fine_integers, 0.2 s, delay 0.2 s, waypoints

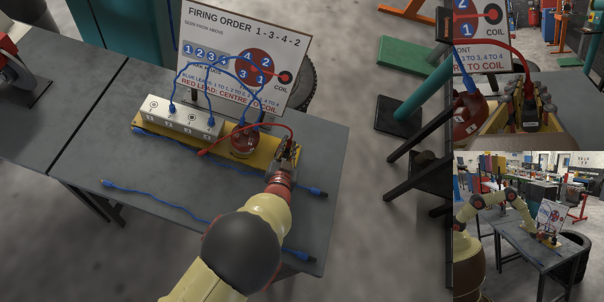R 880 -137 128, 95 6 -30, 6 -100 -2, 18. Base. Camera 323 -82 993, 46 13 -88, 39 -92 7
87953,-13691,12804,-24943,-632,-18267,1820,0,0,0

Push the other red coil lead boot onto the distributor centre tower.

87938,-13722,12933,-25037,-552,-18158,2948,57,0,0
